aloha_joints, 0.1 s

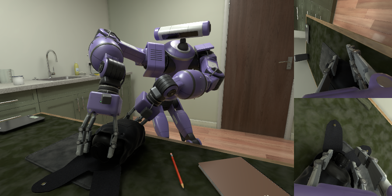R joints -33 124 43 79 -87 49 35, 663 -566 80, 34 -28 -90, -32 -93 17, 68. L joints 113 -2 -60 49 -79 67 -128, 464 -443 58, -39 -58 -71, 6 76 -65, 35. Torso joints 293. Camera 1130 -546 329, -94 28 -22, 29 96 -3
[1.966, -0.032, -1.056, 0.858, -1.379, 1.177, -2.226, 0.27, -0.580, 2.168, 0.759, 1.382, -1.513, 0.850, 0.604, 0.53, 0.293]

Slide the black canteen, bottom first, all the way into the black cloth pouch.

[1.966, -0.031, -1.056, 0.860, -1.380, 1.177, -2.225, 0.27, -0.555, 2.155, 0.760, 1.394, -1.521, 0.874, 0.602, 0.53, 0.293]
